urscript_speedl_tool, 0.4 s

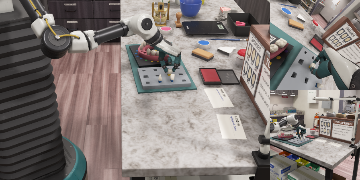R 144 656 1175, 5 100 -5, 100 -5 8, 5, tips 15 32 124, 15 61 125, 7 43 71, -10 40 63, -21 39 57. Base. Camera 706, 1 54 84, 100 -1 0

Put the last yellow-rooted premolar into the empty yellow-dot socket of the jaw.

speedl(in_tool([0.000, 0.001, -0.021, 0.00, 0.00, 0.00]), a=5)
rq_move(255)
set_thumb([0.000, 0.000, 0.000])
set_index([0.000, 0.000, 0.000])
set_middle([0.000, 0.001, -0.010])
set_ring([0.000, 0.000, -0.009])
set_little([0.000, 0.000, -0.009])
set_base([0.000, 0.000, 0.000])
